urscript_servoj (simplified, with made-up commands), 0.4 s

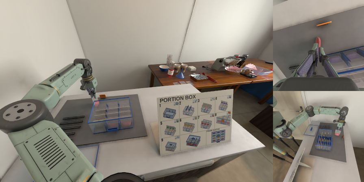R joints -44 106 92 69 -106 -93 1, 842 91 100, 1 -1 -100, -44 -90 0, 2. Torso joints 619. Base. Camera 238 -30 543, 75 -27 -60, -34 -94 0
servoj([-0.7619, 1.8460, 1.6101, 1.1979, -1.8433, -1.6263, 0.0145])
rq_move(251)
set_torso([0.619])
set_base([0.000, 0.000, 0.0000])

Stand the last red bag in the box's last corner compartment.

servoj([-0.7528, 1.8660, 1.5831, 1.1688, -1.8505, -1.6663, 0.0754])
